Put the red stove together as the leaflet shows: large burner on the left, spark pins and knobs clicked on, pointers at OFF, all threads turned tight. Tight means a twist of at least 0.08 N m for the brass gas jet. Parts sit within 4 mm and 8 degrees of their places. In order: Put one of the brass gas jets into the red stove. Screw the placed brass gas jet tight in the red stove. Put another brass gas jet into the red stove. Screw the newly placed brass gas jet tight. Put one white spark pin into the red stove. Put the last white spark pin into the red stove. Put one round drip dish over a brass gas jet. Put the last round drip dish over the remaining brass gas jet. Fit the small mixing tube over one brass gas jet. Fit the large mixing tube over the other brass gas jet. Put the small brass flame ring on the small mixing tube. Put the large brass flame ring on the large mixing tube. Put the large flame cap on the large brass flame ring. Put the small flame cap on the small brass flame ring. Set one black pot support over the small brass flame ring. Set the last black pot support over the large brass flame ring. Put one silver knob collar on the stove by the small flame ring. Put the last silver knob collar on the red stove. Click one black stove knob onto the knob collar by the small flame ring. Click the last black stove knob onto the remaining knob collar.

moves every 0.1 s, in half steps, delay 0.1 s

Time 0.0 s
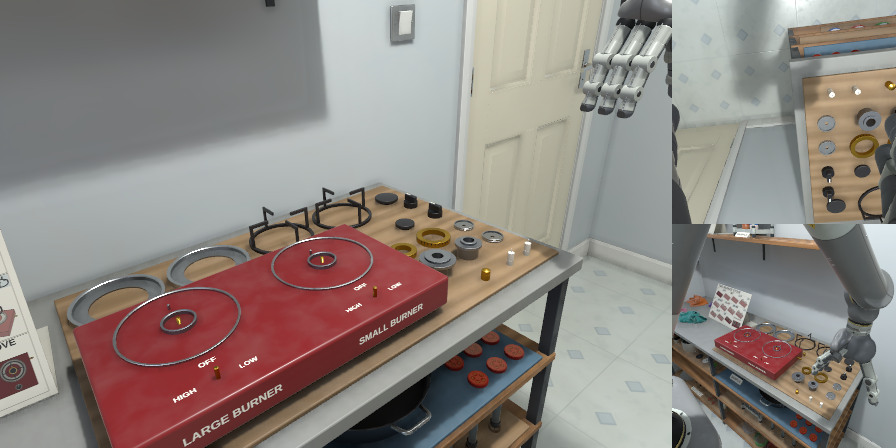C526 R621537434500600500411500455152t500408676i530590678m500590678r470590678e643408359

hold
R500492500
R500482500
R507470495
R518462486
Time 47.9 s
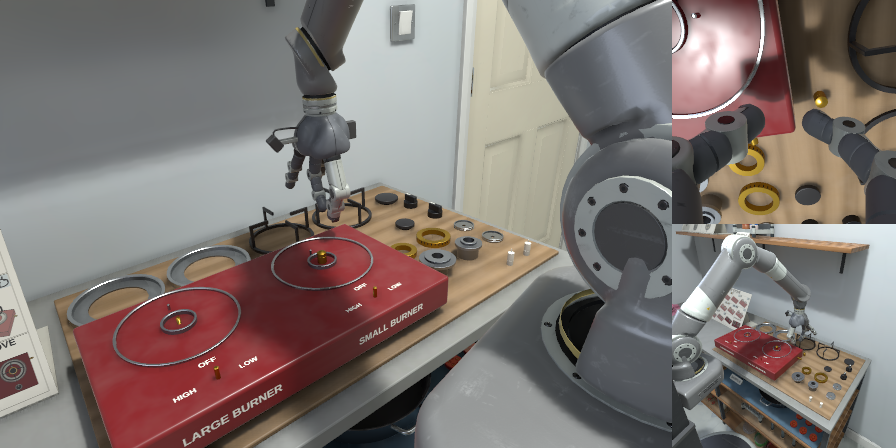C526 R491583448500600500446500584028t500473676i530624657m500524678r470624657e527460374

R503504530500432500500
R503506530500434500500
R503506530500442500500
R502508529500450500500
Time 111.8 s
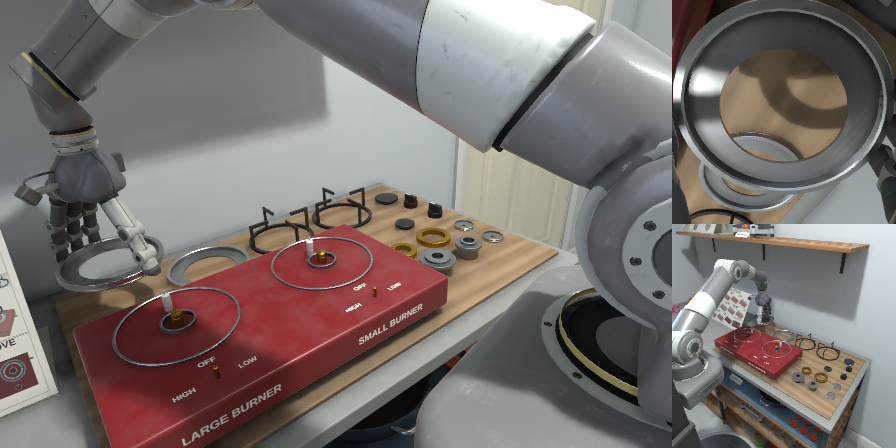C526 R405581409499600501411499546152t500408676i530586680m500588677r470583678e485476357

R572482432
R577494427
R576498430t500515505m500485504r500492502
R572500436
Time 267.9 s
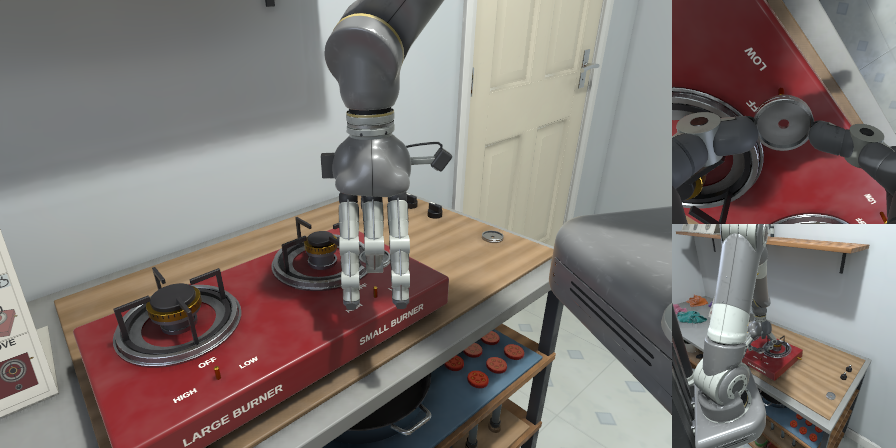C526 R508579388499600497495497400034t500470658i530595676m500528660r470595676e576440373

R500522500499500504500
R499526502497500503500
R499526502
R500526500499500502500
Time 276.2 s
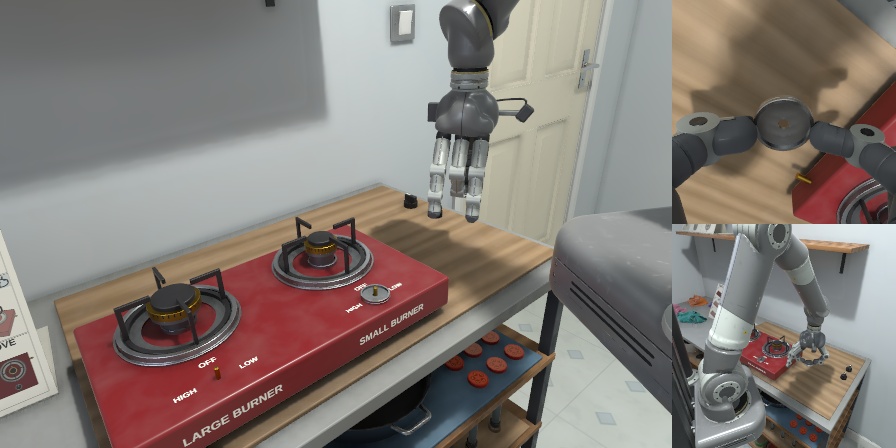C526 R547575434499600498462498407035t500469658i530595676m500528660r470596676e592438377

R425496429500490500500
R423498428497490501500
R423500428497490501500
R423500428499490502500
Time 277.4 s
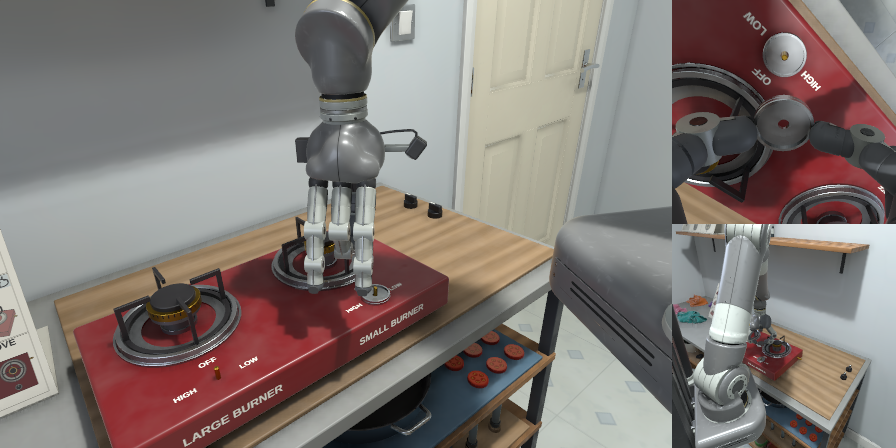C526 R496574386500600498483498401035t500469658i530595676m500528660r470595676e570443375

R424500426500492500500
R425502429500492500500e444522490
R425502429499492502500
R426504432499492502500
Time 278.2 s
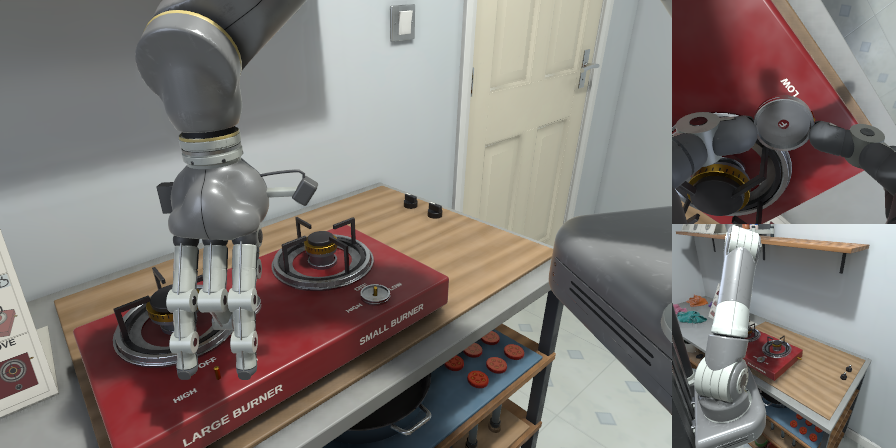C526 R464576356500600498493498400035t500469658i530595676m500528660r470595676e545455371

R472512474
R483510484
R492508493
hold
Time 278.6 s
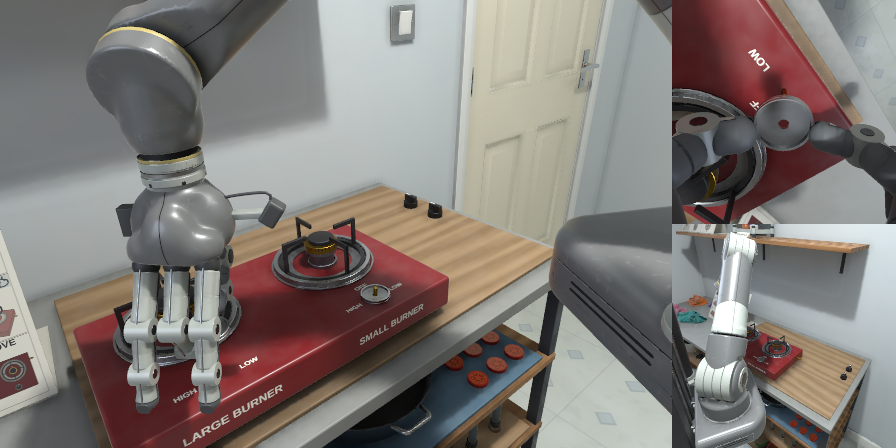C526 R458579351500600497494497400035t500469658i530595676m500528660r470595676e541458370

hold
hold
R500500500500498500500
hold
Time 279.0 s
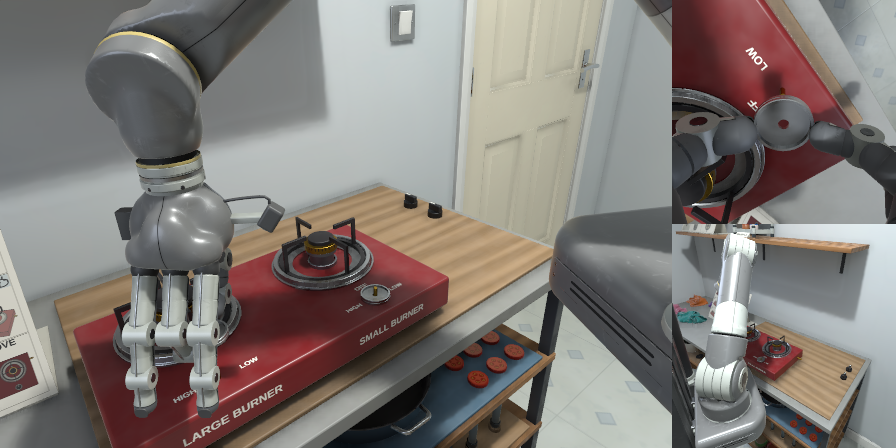C526 R458579351500600497494497400035t500469658i530595676m500528660r470595676e541458370

hold
R501506498
R501514498499500502500
R500522500
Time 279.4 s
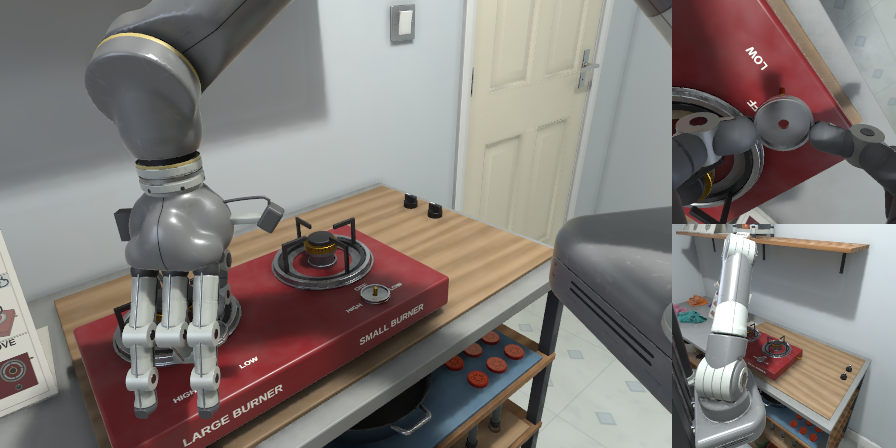C526 R458580351500600497495497400035t500469658i530595676m500528660r470595676e540459370

R502526501499500502500
R502526501
R502526501
R500526500
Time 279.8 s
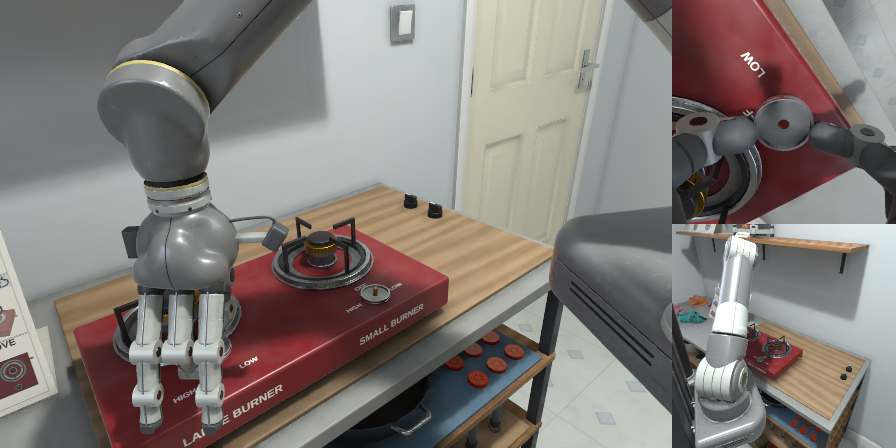C526 R458586351499600497495497400035t500469658i530595676m500528660r470595676e538461371

R500526500
R500524500
R500522500
R500518500499500502500
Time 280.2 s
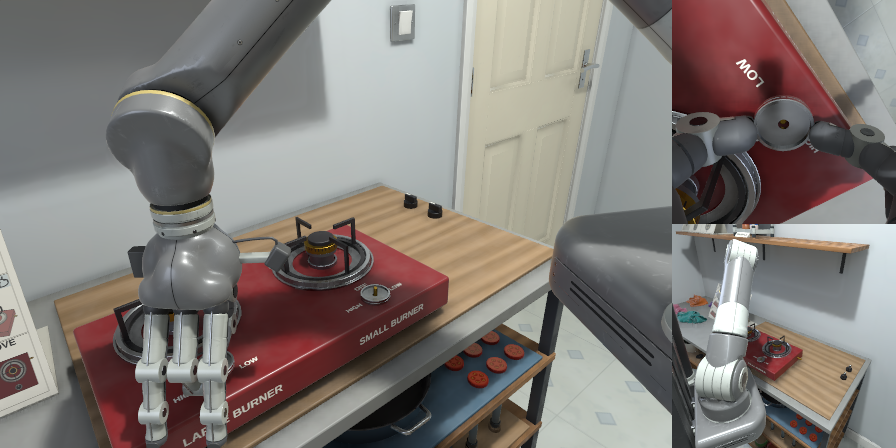C526 R458592351499600497495497400035t500469658i530595676m500528660r470595676e536464371

R500514500
R502508501
R503506499
hold
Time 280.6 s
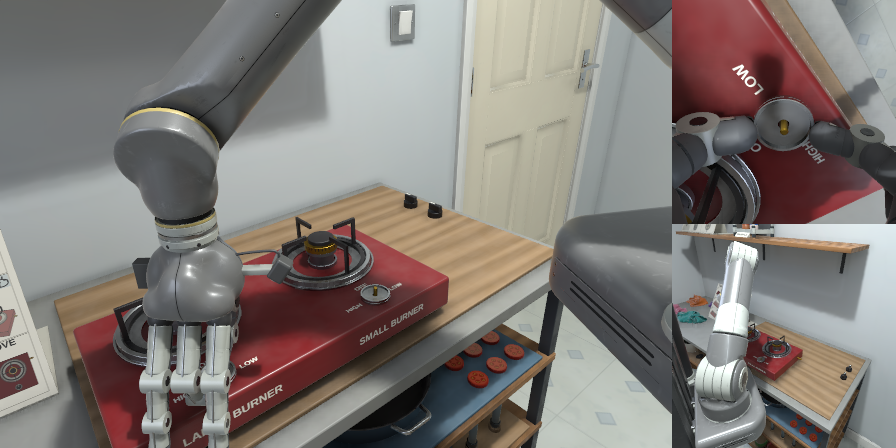C526 R458594351498600497495496400035t500469658i530595676m500528660r470595676e535465372

R500500500
hold
hold
R500498500t500504498m500494498
Rt500501499m500498499
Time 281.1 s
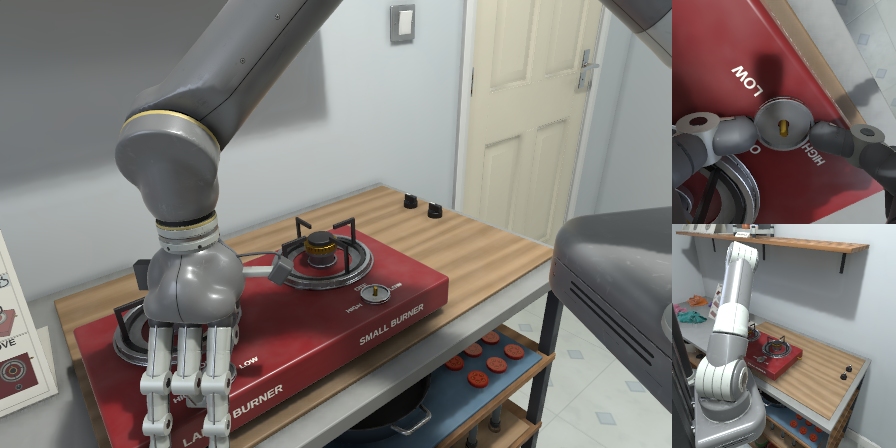C526 R458595351498600497495496400035t500469658i530595676m500528660r470595676e535465372

R500496500t500499500m500501500
R500494500t500497500m500502500
R500486500t500496500m500504500
R502476501t500494501i500509496m500506501r500509496
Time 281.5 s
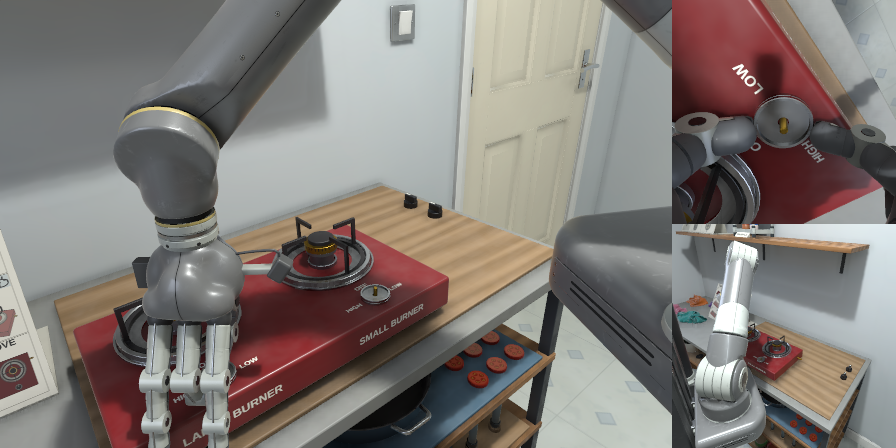C526 R458593351498600497495496400039t500468658i530595676m500530660r470595676e536464372

R502464501i500517491r500517491
R502458501i500519489m500504501r500517490
R500464500i500515490r500516490
R500476500i500512491r500513490
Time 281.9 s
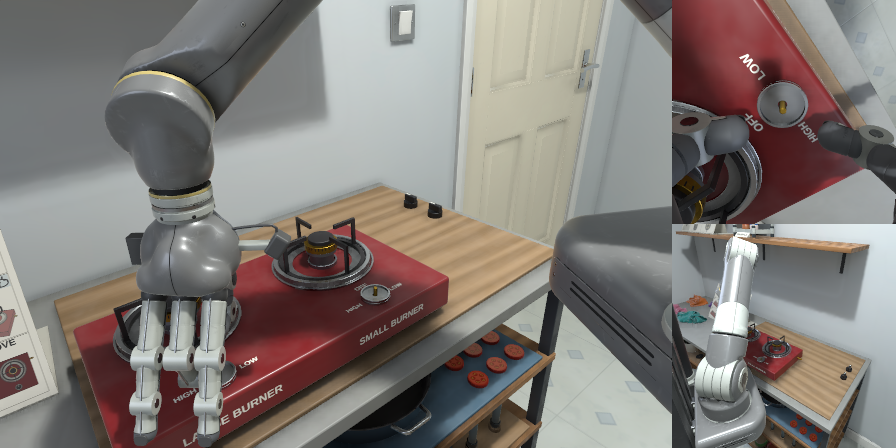C526 R458585351498600497495496400048t500463659i530613666m500535661r470612667e539460371

R500488500i500511491r500512491
hold
Rr500505496
hold
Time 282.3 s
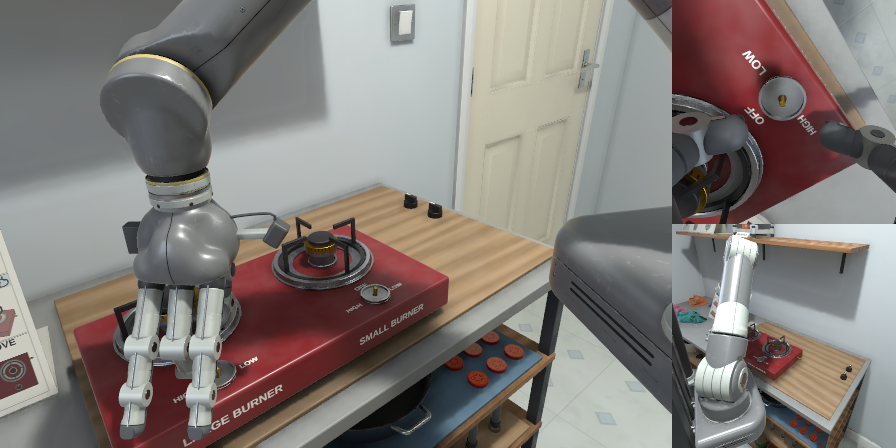C526 R458583351498600497495496400049t500463659i530624658m500535661r470625657e540460371

Ri500501499
Rt500494507i500501499m500507507
Rt500479516m500524516
Rt500462519m500543518
Rt500455512m500547510
Rt500467504m500532502
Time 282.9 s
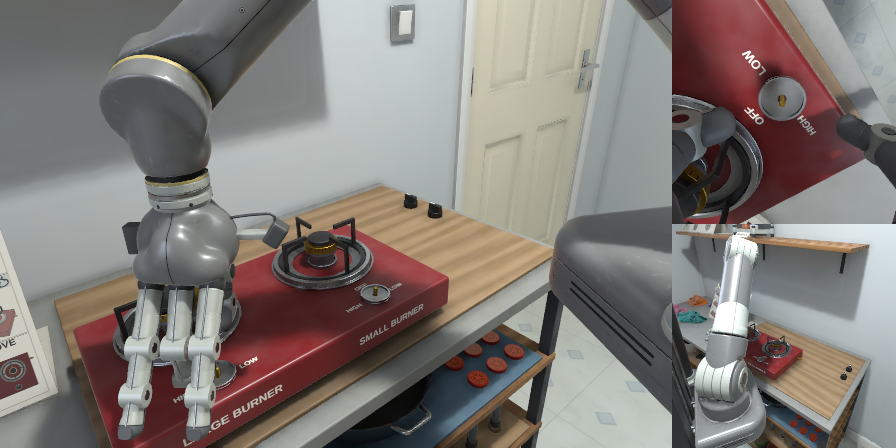C526 R458583351498600497495496400106t500438676i530625657m500567679r470625657e540460371

Rt500479498m500515498
Rt500489497
Rt500494498
R500496500
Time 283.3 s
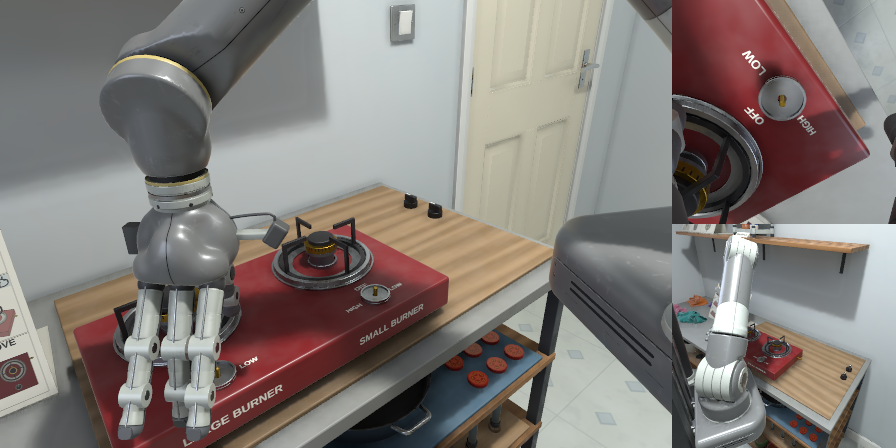C526 R458583351498600497495496400152t500410677i530625657m500590678r470625657e540460371

R500486500
R503472503t500504500m500495500
R512462520500502500500t500512500m500488500
R521458539500504500500t500512500m500488500
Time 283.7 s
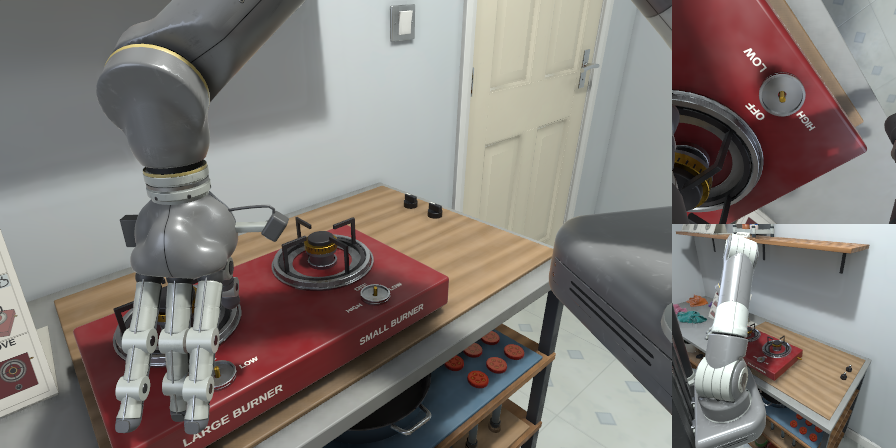C526 R458579351498600497495496400152t500410676i530625657m500587678r470625657e543457371

R533464567501506498500t500511500m500489500
R545472587501510498500t500508500m500489500
R550480595498512499500t500507500m500488500
R552488596498512499500t500506500m500489500
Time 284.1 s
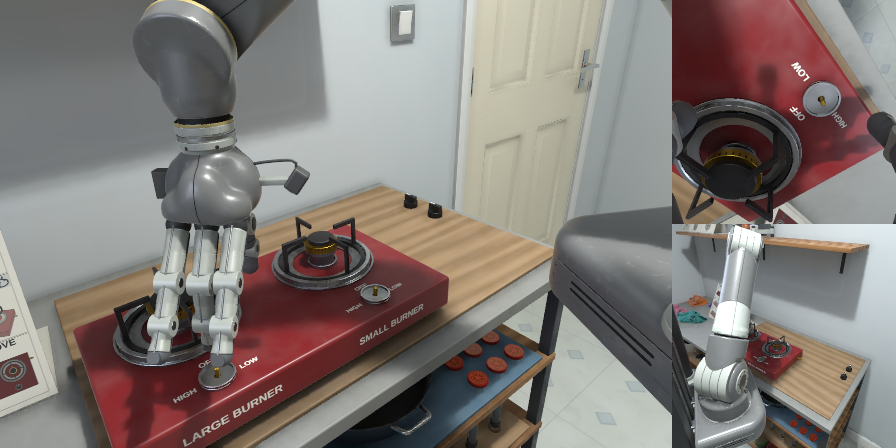C526 R466572367498600497489497401126t500423676i530625657m500572678r470625657e554451376

R550494595501514498500t500506500m500489500
R550496595501514498500t500507499m500488500e536486512
R550496595500516500500t500508499m500488500
R550498595500516500500t500508499m500488500
